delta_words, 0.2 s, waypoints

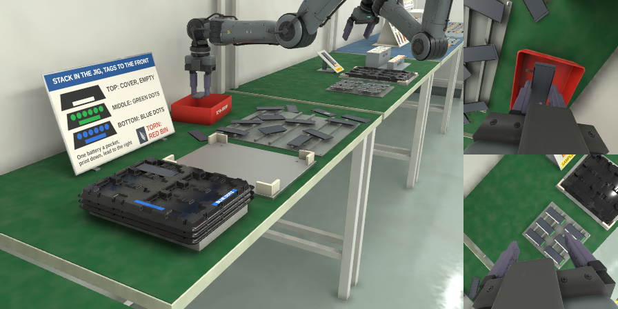R 522 254 2074, -16 88 45, 93 -2 37, 94. L -104 390 1628, 0 100 -4, -96 1 29, 37. Base. Camera 481, 0 36 93, 100 -1 0

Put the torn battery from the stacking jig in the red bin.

R right 0 tipaway 0 L left 4 down 9 away 20 tipaway 2 cw 3 tipright 1 close 36
